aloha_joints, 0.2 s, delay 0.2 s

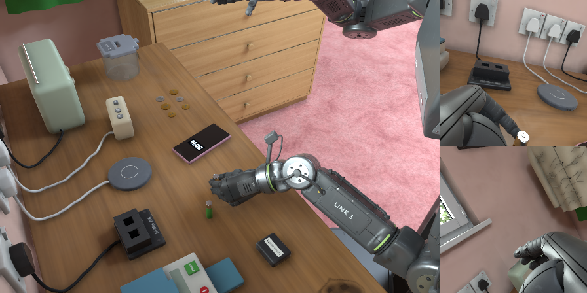R joints 32 42 -25 136 24 -56 108, 514 -94 1109, 43 86 -26, 90 -41 14, 81, tips 13 -10 103, 18 89 104, 3 90 105, -11 90 102, -24 88 86. L joints -10 13 -22 120 -30 -54 109, 483 138 801, 67 -47 -58, -57 -82 0, 3, tips 12 -27 104, 13 -48 105, 5 -37 58, -8 -34 51, -17 -33 47. Torso joints 687. Camera 317 679 1457, 20 -69 -70, -96 -27 -1
[-0.182, 0.231, -0.382, 2.091, -0.520, -0.935, 1.905, 0.04, 0.012, -0.027, 0.104, 0.013, -0.048, 0.105, 0.005, -0.037, 0.058, -0.008, -0.034, 0.051, -0.017, -0.033, 0.047, 0.552, 0.732, -0.444, 2.368, 0.425, -0.977, 1.893, 1.00, 0.013, -0.010, 0.103, 0.018, 0.089, 0.104, 0.003, 0.090, 0.105, -0.011, 0.090, 0.102, -0.024, 0.088, 0.086, 0.687]

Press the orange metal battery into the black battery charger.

[-0.137, 0.212, -0.363, 2.164, -0.488, -1.055, 1.849, 0.00, 0.014, -0.039, 0.100, 0.015, -0.036, 0.101, 0.005, -0.037, 0.055, -0.008, -0.034, 0.049, -0.017, -0.033, 0.045, 0.552, 0.732, -0.444, 2.368, 0.425, -0.976, 1.892, 1.00, 0.013, -0.010, 0.103, 0.018, 0.089, 0.104, 0.003, 0.090, 0.105, -0.011, 0.090, 0.102, -0.024, 0.088, 0.086, 0.687]
